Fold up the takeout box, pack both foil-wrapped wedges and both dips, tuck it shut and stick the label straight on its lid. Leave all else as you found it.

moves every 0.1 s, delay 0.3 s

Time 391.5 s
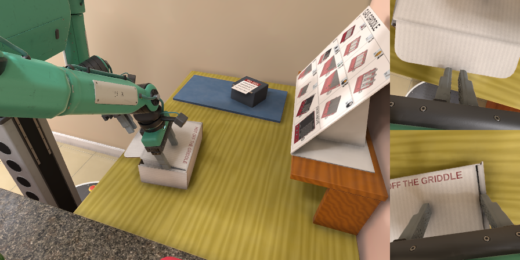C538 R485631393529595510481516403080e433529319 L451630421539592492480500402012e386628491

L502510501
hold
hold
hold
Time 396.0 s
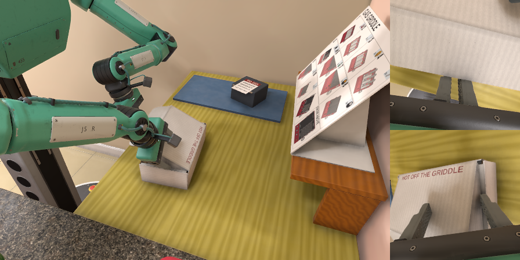C538 R485627391536582544484552416079e417534304 L460630421534594493480500402012e468591512

R498507503 L501501496504503517500e506490499
R497507503504501500500 L503502494504502517500
R497507503505501501500 L509503493503500511500
R497507503505501501500 L512505492501500505500
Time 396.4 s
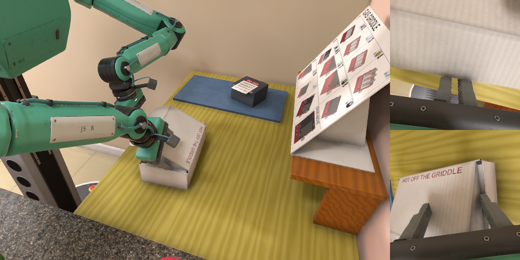C538 R485627391538582542481552417080e417535304 L460630421522597495477500403011e477578511

R497507503 L511503494
L507500496
hold
hold
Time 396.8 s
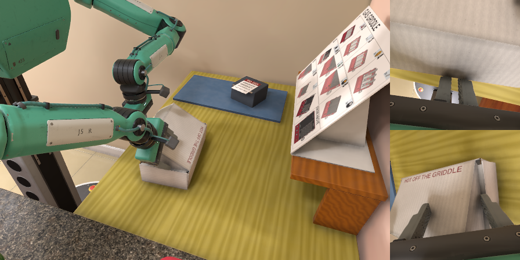C538 R486626391539580545480555419081e415536303 L462632419508600499476501403012e478577510

R497508503504499500500 L508500496500500502500
R497507502507499499500 L515501494501500505500
R497507502507498499500 L519500493501500506500
R497507502505498499500 L520499494501500504500
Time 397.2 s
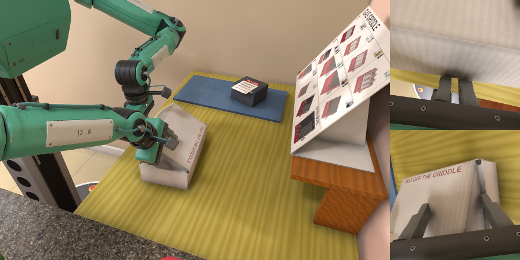C538 R486626391539580545480556419082e415536303 L463632418508600498476500403012e478577510

R497508503503499499500 L514498497
R498508503
hold
hold
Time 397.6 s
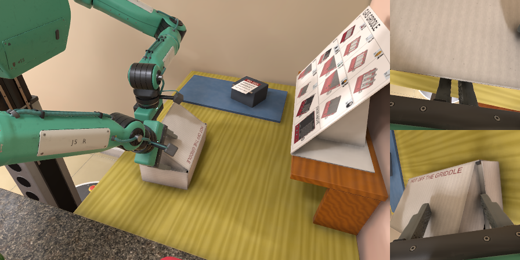C538 R486626390540576552480562424080e413536301 L470633416501600501476501403012e478576508

R498511505494498502500e511502508 L502499501500500500500
R499513507487499503500e519499513
R499514507484499504500e523500517 L501499502
R499514506484499504500e524500519
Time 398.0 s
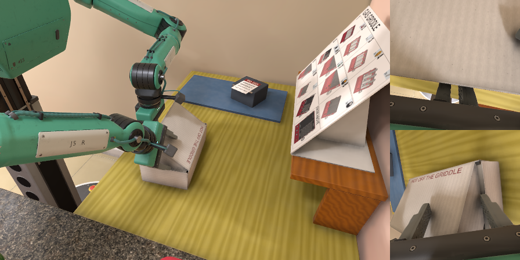C538 R486626390540576551480562424080e412537301 L470633416501600501476501403012e478576508

R499514505485499504500 L500498501499500498500
R499513505486500504500 L498499502498500496500
R499512504487500504500 L496499503498500493500
R499511504489499503500 L495497505498500491500
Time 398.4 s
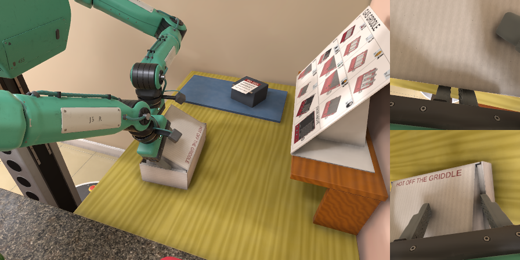C538 R486628392536587533478542412080e420535306 L470633416500600501476501403012e478575508

R499510503490499503500 L493494510497500490500
R499509502490500503500 L491492516497499489500
R499507502490500503500 L490491520497499488500
R499505502491500502500 L491490521497500489500e501495517
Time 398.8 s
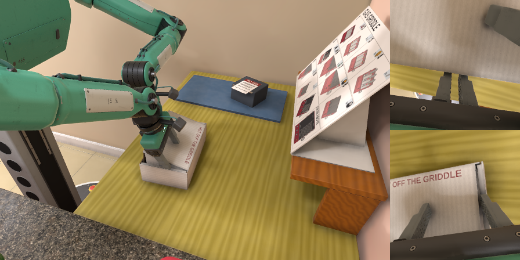C538 R486630393531594515476523406080e429532314 L468632417511599498475500403012e478576509

L495493514498500494500e501495510
L498497505499500498500
R498501500
R498501500500500500500 L499500500
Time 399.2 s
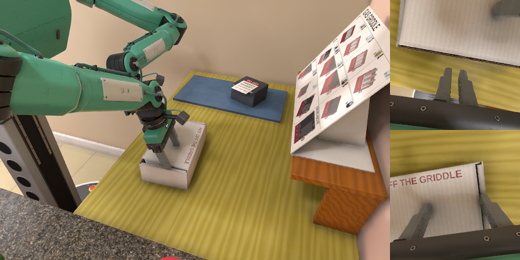C538 R486632393527596502476509403080e435531321 L465628425526596494476500403012e478575516

hold
hold
hold
L499500500
L498501500
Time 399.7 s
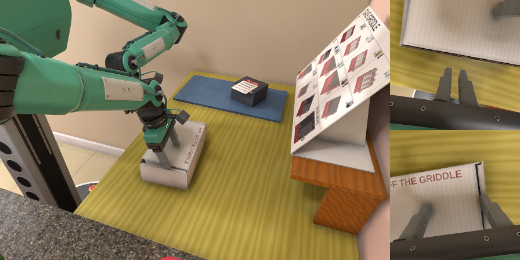C538 R486632393527596502476509403081e435530322 L465628425527596493476500403012e478574517

hold
L499500501
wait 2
R498490501e501492500 L501495508498500495510
R498479502e499486499 L503490517495500491500
R496474508500500501500e501485502 L507486526493501487500
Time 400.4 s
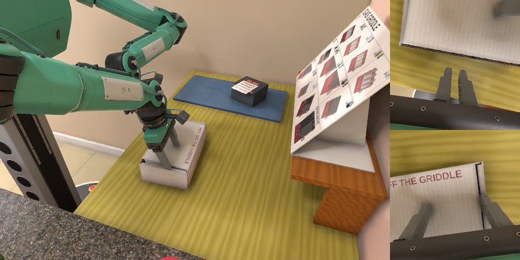C538 R486632393527596502476509403081e435530322 L465628426527596493476500403012e478574517

R492478515499500503500e505488507 L511485532494503483500
R489485522498500504500e511491515 L519488534500507481500
R486494526498500505500e515498521 L527493533507511481500
R485498528498500505500e516501523 L532495531511513481500
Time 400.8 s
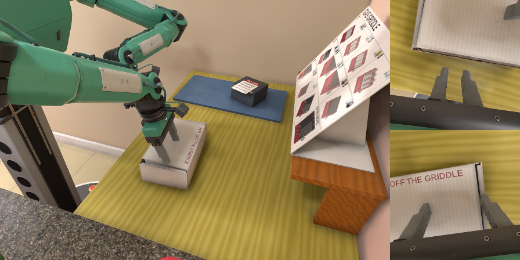C538 R485625394527596502476509403080e435526322 L466625431538592488475497403022e478573525

R485499529498500505500e516503524 L532496531512514480500
R486500528498500505500e515503524 L531497531512514480500
R487502525498500505500e513502521 L531496531512513481500
R490507516 L531496531512513481500
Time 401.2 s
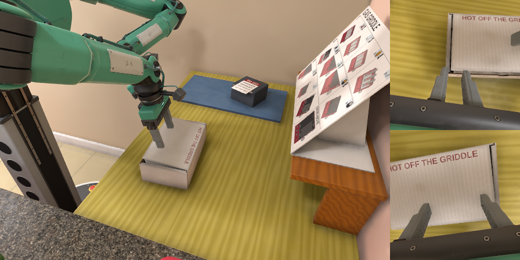C538 R480621405520598499475504403080e440523329 L477621446559579486462512408022e477564539

R495512507 L531496531511514481500
R497517502 L531497530512514480500e487483531
R498516500 L531496529512513480500e487484527
R499516499 L532496530511513480500
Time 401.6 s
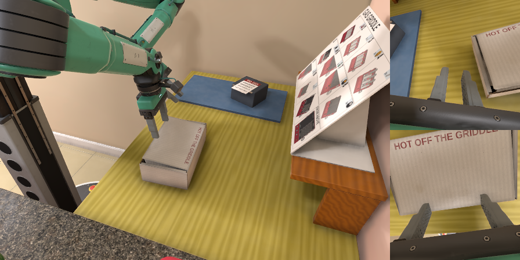C538 R476623415514599496475500403080e446524338 L490620459576563485452540422022e474555551

R499515499500500500500 L531496530511513481500e477492533
R499516500 L531496531512513481500e476494530
R499516499 L532496531512514480500e475496528
R499510499 L532496530511514480500e476498525
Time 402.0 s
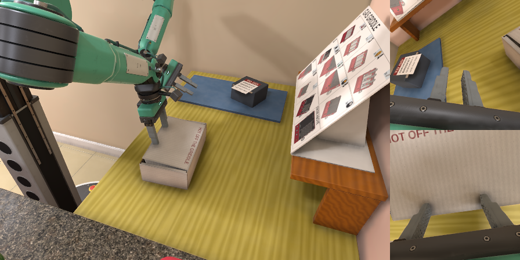C538 R475630415514599497475500403080e447530340 L504619472588542477453566441022e467549564

R499504499 L532496530512514480500
R499494499 L532496530512514481500
R499482497 L531496528511513482500
R501469490501500500500e494478488 L524496524509511484500
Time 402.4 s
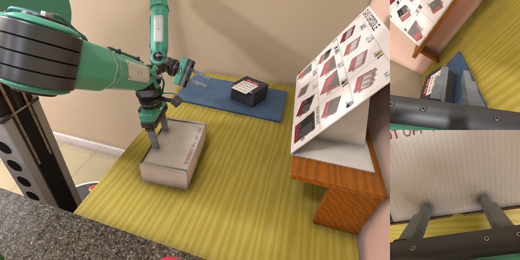C538 R475634416514599497475500403080e447533340 L518618486591522464464586463022e457547576

R502464480502500500500e487474476 L516496517507508488500
R504467468504500500500e480479468 L507496509504504493500
R506473460505500500500e474484462
R508476456505500501500e471487461 L499499498
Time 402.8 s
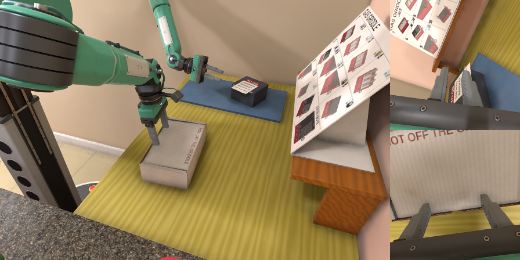C538 R476628414513599497475500403080e446528338 L531617498586507450483597483022e452545581

R508477458505500501500e471489465
R506481467504500500500
R504487476502500500500
R502492487501500500500
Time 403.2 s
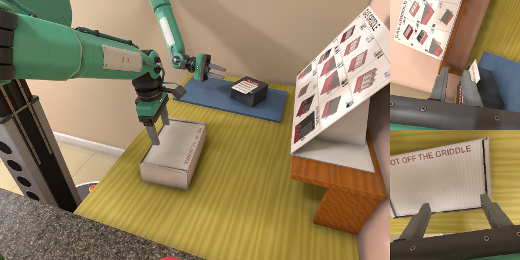C538 R479615399513599503475506403080e435520322 L533616501585503447488599488022e451545581

R500497495
hold
hold
hold
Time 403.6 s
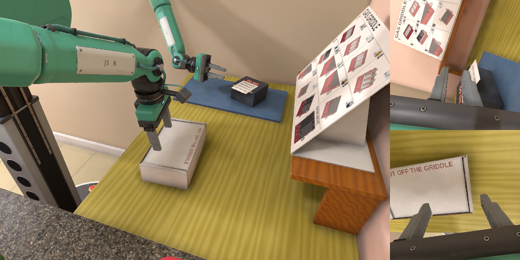C538 R481609388513599508476511404080e427518313 L533616501585503447488598487022e452545581

hold
R498500499 L499497498
hold
R498499499
R498499499 L498498499
hold
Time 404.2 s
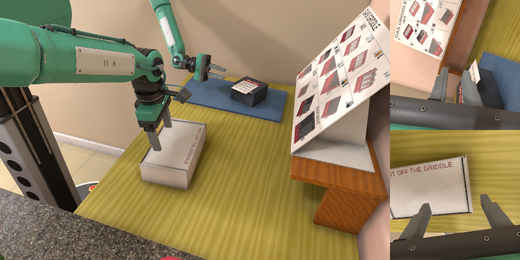C538 R481610388513599508476511404080e427518313 L533616501585503447488598487022e452545581

R498499499500500500460 L499499499
R499499500500500500460 L503508497
R499499500500500500460 L507520495
R499500499500500500472 L511528493e520517478
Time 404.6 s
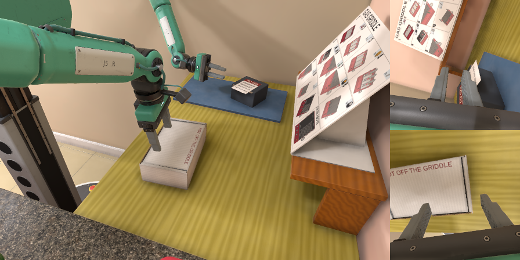C538 R481610388513599508475511404080e427518313 L533616500585503447488598487022e452545581

L514530492e521518475
L515522491
L516511491
L517503491500499500500
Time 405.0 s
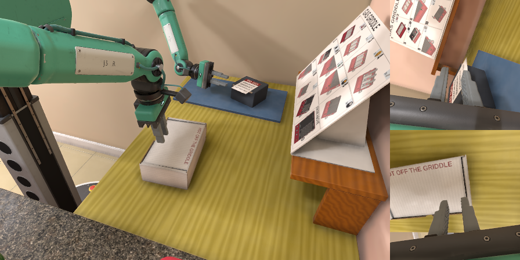C538 R481610388513599507475510404021e427518313 L537625499585503447488598487022e456549576

L518500491
L518500491
L517499491
L511499494
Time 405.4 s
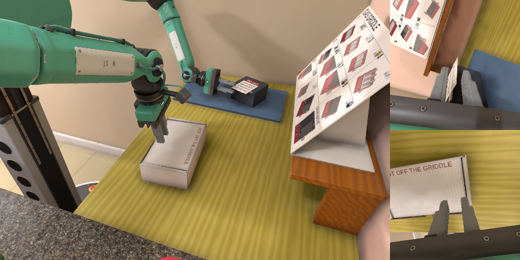C538 R481610388513599507475510404021e427518313 L545630495585503447488598487022e462554569

hold
hold
hold
hold
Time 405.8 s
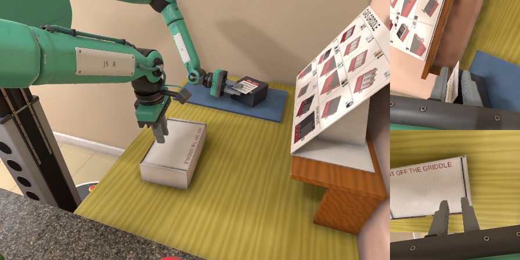C538 R481610388513599507475510404021e427518313 L551630492585503447488598487022e465556565

hold
L499499499500500500478
hold
hold
hold
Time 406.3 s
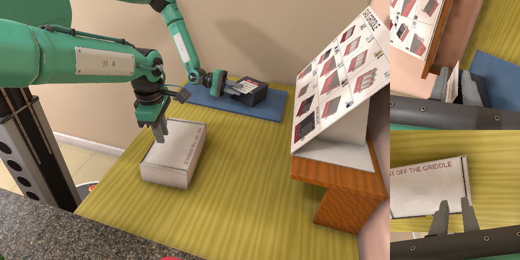C538 R481610388513599507475510404021e427518313 L551630492585503447488598487022e465556565

hold
hold
L497498500
L495489501e499493504
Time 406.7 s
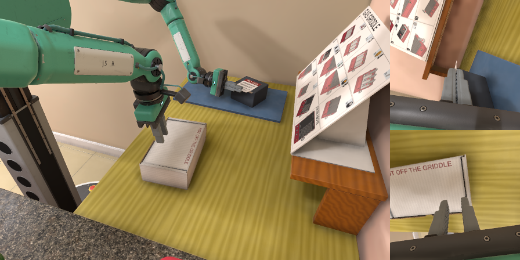C538 R481610388513599507475510404021e427518313 L551630492585503447489599488000e465555565

L491478502e496486510
L489471503e493484514
L488471501e492486514
L487473495499499500500e493487512
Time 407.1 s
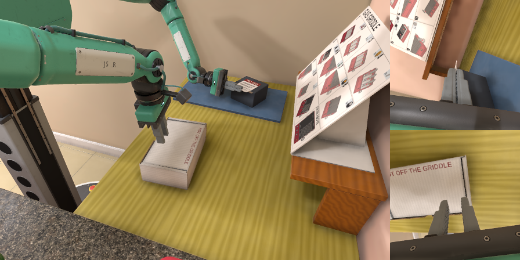C538 R481610388513599507475510404021e427518313 L551628492585504447488599488000e465554566

L484479486499498501500
L477486473498496501500
L472492464497494501500
L469496458497493501500e514513480
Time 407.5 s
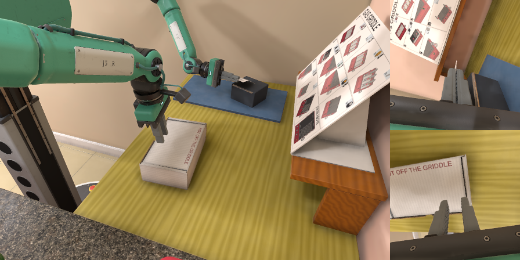C538 R481610388513599507475510404021e427518313 L546617493585504448488598487000e461547572

L469496457497493501500e517514475
L468498456497493502500e518517471
L469498458497493502500e517521468
L469497457497493501500e516523466
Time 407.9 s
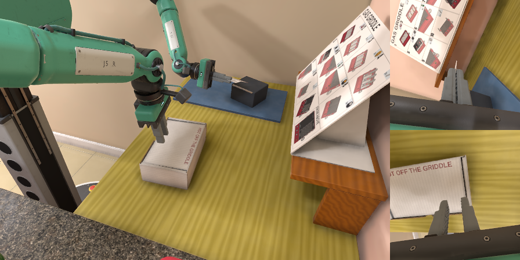C538 R481610388513599507475510404021e427518313 L536613479589503455487598482000e463550569

L468497457497493501500e515525461
L469497458497493501500e514525458
L469497457497493502500e512526455
L469498457497493502500e509528450
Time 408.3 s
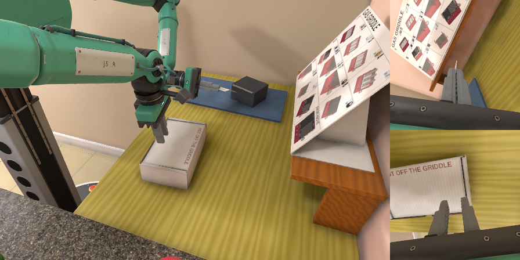C538 R481610388513599507475510404021e427518313 L523613460593504464487596477000e470558557

L469497458497493501500e505528450
L469497458497493501500e501529448
L469498458497493502500e498528446
L468498457497493502500e494527444
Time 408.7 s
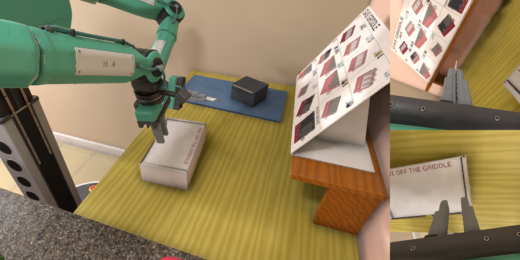C538 R481610388513599507475510404021e427518313 L510612442596505474487595471000e475569538

L469497457497493501500e484534449
L469497458497493501500e471545455
L472498463497494502500e464545462
L477497470497495501500e467535468
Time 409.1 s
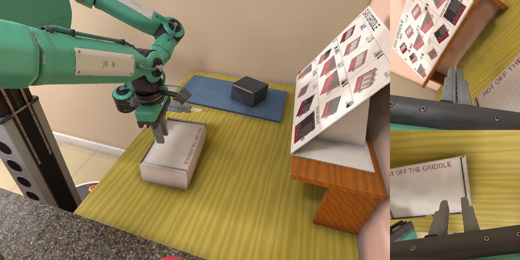C538 R481610388513599507475510404021e427518313 L498611424598506484488593466000e474581515

L484498480498496500500e476523477
L492499491e489510489
Le498502498
hold
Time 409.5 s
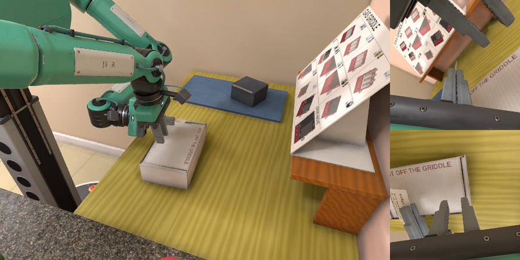C538 R481609387513599508475511404021e427518313 L487611407599508493490591461000e461598498

hold
hold
hold
L499500502
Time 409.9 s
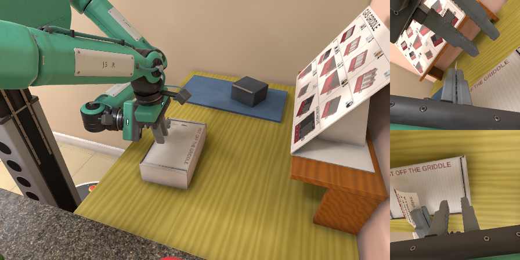C538 R481610387513599508475511404021e427518313 L485611405600508495491591460000e458601495

L500500503
hold
hold
hold
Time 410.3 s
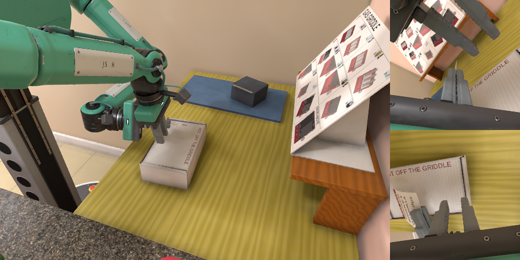C538 R481610387513599508475511404021e427518313 L485611405600508495491591460000e458601495

L501505501e493507504
L503511502e486514507
L502514503499500501500e481517508
R500499504 L500514502498500501500e481516507
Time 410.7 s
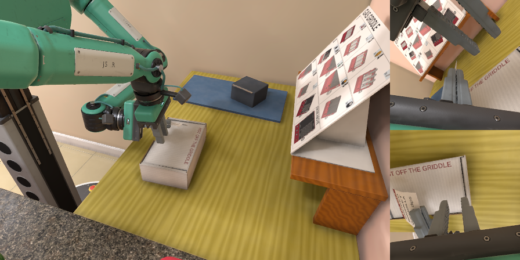C538 R481610387513599508475511404021e427518313 L485611405600508495491591460000e458601496

R502501515499500500500 L499515502497500500500e485512505
R504503528497500501500 L499515501495500501500
R508504540495500501500e532500537 L500515501490500502500
R510506548495499501500e536501547 L500516500486500503500
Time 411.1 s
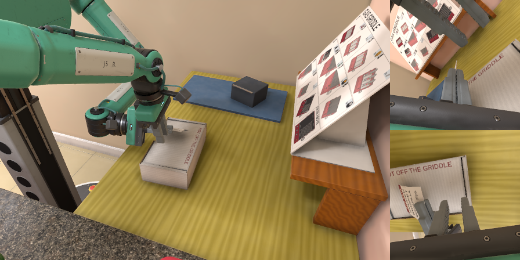C538 R481610388513599507475510404021e427518313 L486618406599509495490591459000e451607499

R510511551495499501500 L499515499485501504500
R508518547496500501500 L498512498487501504500
R506527534497500500500 L498508498490500503500
R504534521 L498506497494500502500
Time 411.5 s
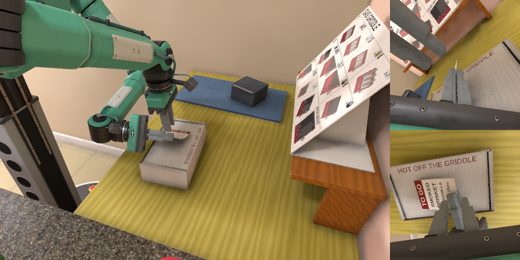C538 R485612405511599501476504403021e439518328 L486624405599511493487583445000e447611500

R501530509e508520516 L498503497497500501500
R499521504
R500515501
R499515501
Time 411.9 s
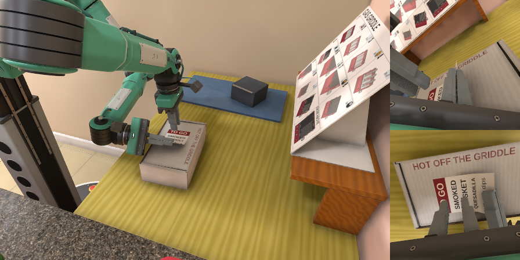C538 R487625418510599497476500403021e449526344 L486628404599514491484574435000e444613500

R499514500
R499513500
R499508500 L499499501
hold
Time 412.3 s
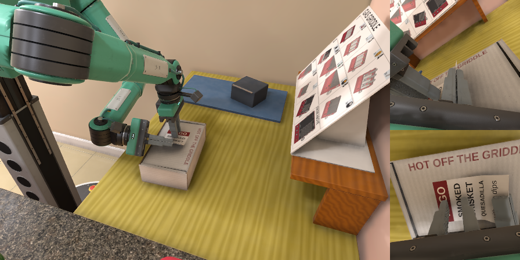C538 R488632419510599498476500403021e450531346 L486628404599514491484574435000e443613500

hold
L499499501500500500512
hold
hold
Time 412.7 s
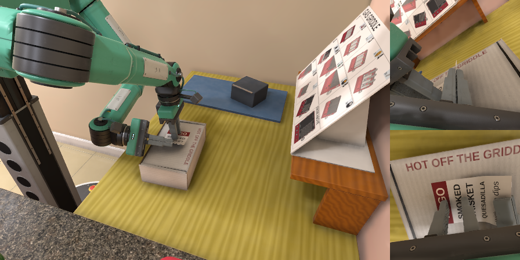C538 R488633419510599497476500403021e450533347 L485628404599513491484574435000e444613500

hold
R499505500501500500500 L495498500501502501500
L486496501501505501500
L477494503500508500500e502499513
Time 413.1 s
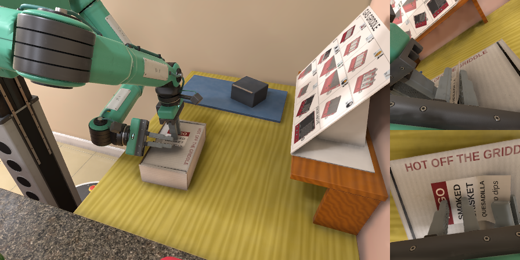C538 R488633419510599497476499403021e450533347 L485628404599513491484574435013e443613500

L473493504500510500500e503499517
L474491509500511500500e505497524
L476488517500513499500e507494533
R499500500 L479487521500513499500e509490538
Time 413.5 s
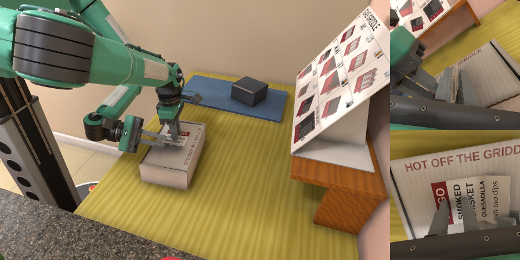C538 R488633419510599497476500403021e450533347 L479627405597514482478574437013e444613503

R499490500 L484488521500511500500
R498482496 L489491515499507500500
R495479488e495484487 L494495507
R493484479e492487483 L497498501500501499500
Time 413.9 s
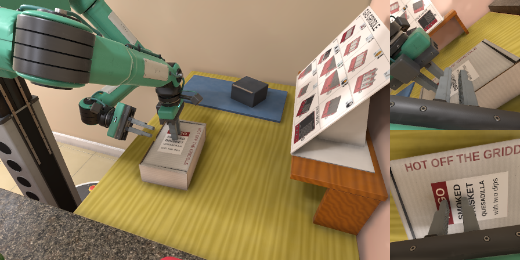C538 R488633419510599497476500403021e450533347 L469622411593514465467574442013e446611516

R492492473e489492477
R493501474e490499480
R494506480 Le501499499
R495511488
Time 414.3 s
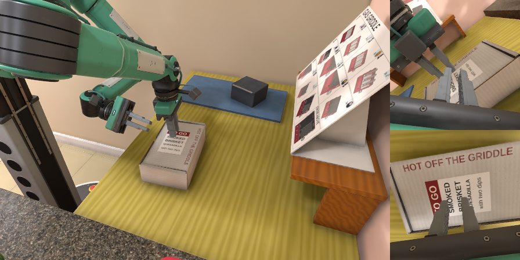C538 R486626413510599498476500403021e448527342 L467620414591513460464574443013e447609523

R497513495
R499513499
R499515500e503509506
R499511500
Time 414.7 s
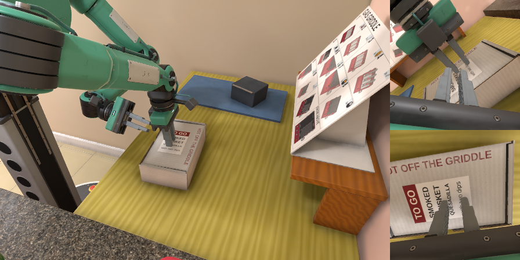C538 R484629405510599498476500403021e444528334 L467620414591513461464574443013e447609523

hold
hold
hold
hold
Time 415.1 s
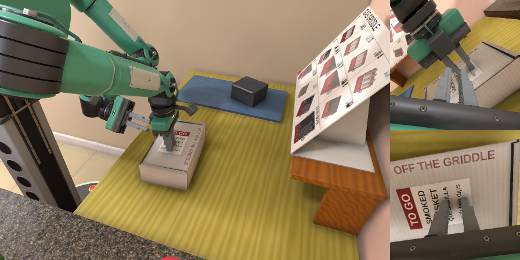C538 R484633405511599498476500403021e444530335 L467620414591513461465574443013e447607523

hold
hold
L500499499
hold
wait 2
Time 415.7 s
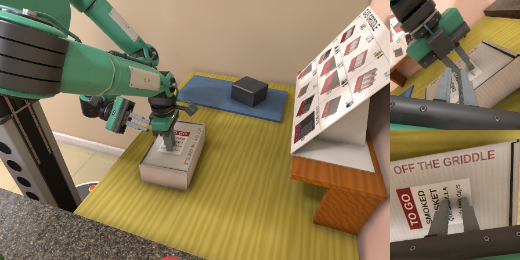C538 R484633405510599498476500403021e444531335 L467620414591513461465574443013e447608523

R499493501500500500540 L499497501500500500540
R498480500500500500540 L499493501500500500540
R497464499500500499540 L499490500500500500540
R494455498500500499526e494470492 L498488500500500500540
R491452497499500498500 L498488500500500500528
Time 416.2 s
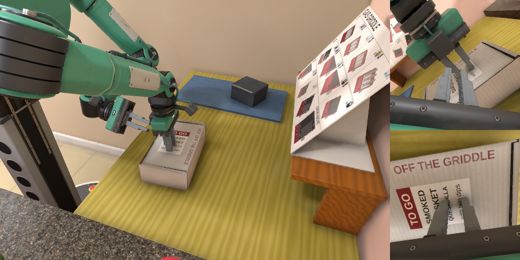C538 R484633405510599498476500403033e444530335 L467620414591513461464574443013e447608523

R490454496499500498500 L499489501
R491462497 L499491501
R494473497500500499500 L499493500
R496486498
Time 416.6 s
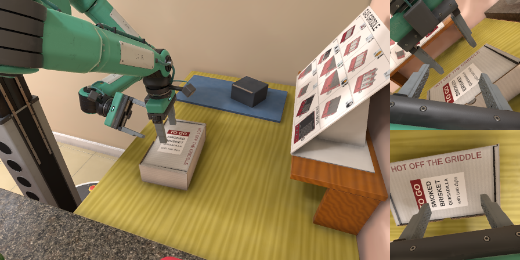C538 R482616404512599497476500403081e442519331 L467616414591514461464574443081e448608522

hold
hold
hold
R499499501
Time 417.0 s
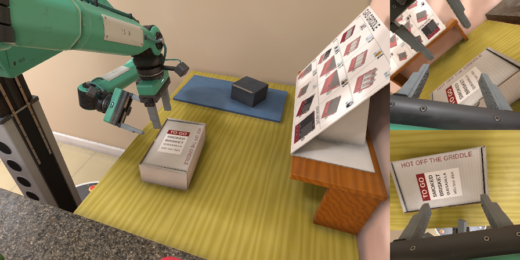C538 R480604403514599497476501403081e438512327 L467613414591514461464574443081e448607522

hold
R499499502 Le502496500
R500499502
hold
L498500501
